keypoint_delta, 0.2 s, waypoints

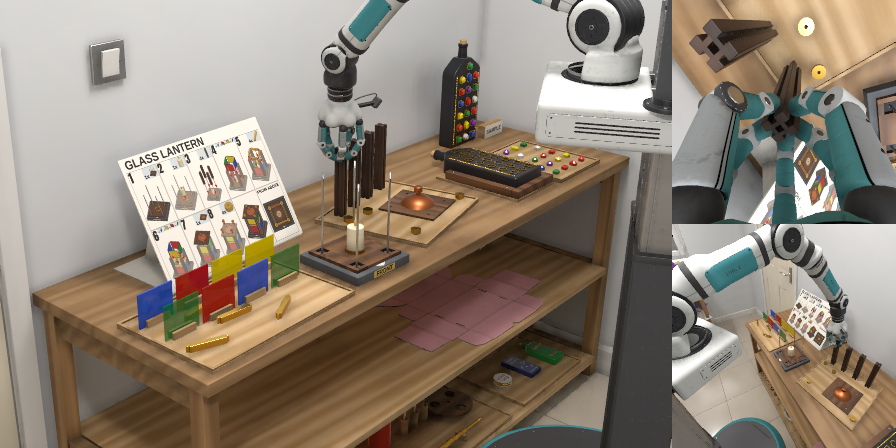R 20 816 2351, 1 99 13, -47 13 -87, 18, tips 0 -19 145, 17 -4 144, 5 14 143, -8 14 144, -15 -3 144. Base. Camera 988, 0 39 92, 100 -1 0

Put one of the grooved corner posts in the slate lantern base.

R499490500504499505500501497t500530478i463509468m488468473r518468470l536507469 B500500500
